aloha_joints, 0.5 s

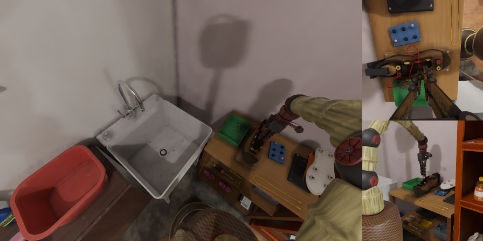R joints -9 15 23 87 0 54 -81, 622 93 171, 1 0 -100, -100 1 -1, 5. Torso joints 159. Base. Head 39 54. Camera 36 239 841, 46 37 -81, 62 -78 0
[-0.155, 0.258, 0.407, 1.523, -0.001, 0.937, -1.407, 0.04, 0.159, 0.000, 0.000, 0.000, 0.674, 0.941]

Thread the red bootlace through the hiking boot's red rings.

[-0.173, 0.285, 0.360, 1.549, -0.001, 0.936, -1.389, 0.00, 0.160, 0.000, 0.000, 0.000, 0.673, 0.941]
